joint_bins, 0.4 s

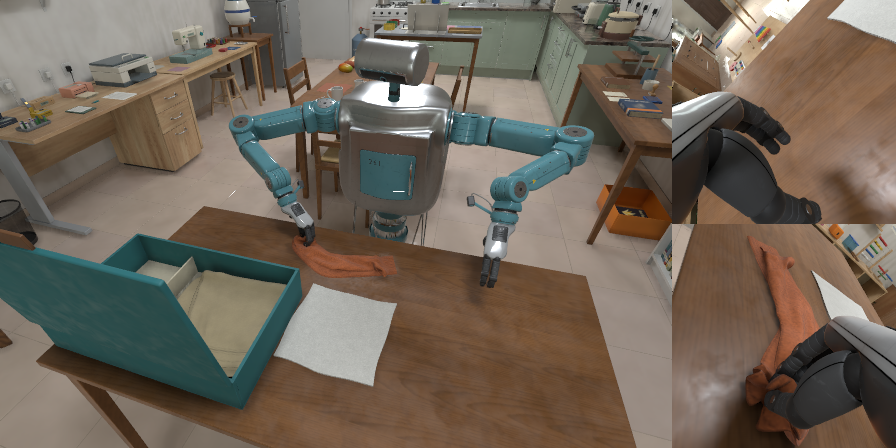R joints 85 69 -93 123 76 -38 -3, 446 -203 816, 2 4 -100, 54 84 4, 2, tips 16 40 122, 20 56 124, 4 57 123. L joints 119 75 -112 117 62 -56 52, 528 347 903, 0 0 -100, -100 0 0, 64, tips 15 -7 124, 21 -86 125, 4 -86 126. Torso joints 217. Base. Camera 1305 206 1592, -75 -26 -60, -31 95 -2

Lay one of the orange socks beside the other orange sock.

146 114 133 127 135 84 143 0 128 129 128 128 127 127 128 128 128 128 128 128 128 128 128 128 171 128 128 128 128 128 128 128 128 128 128 128 128 128
